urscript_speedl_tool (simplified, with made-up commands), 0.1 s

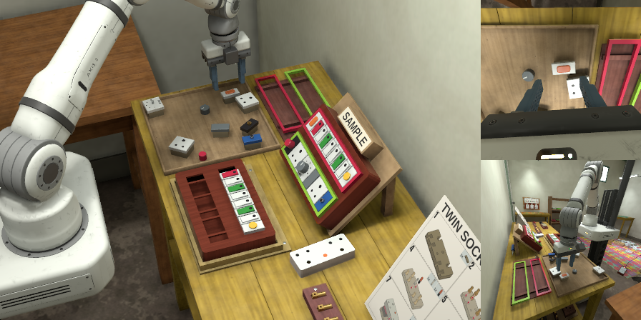R -95 1149 1637, 0 100 0, 93 0 36, 59. Base. Camera 1225, -4 65 76, 100 6 0

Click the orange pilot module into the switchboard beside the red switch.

speedl(in_tool([0.009, 0.002, 0.029, 0.00, 0.00, 0.00]), a=5)
rq_move(118)
set_base([0.000, 0.000, 0.00])
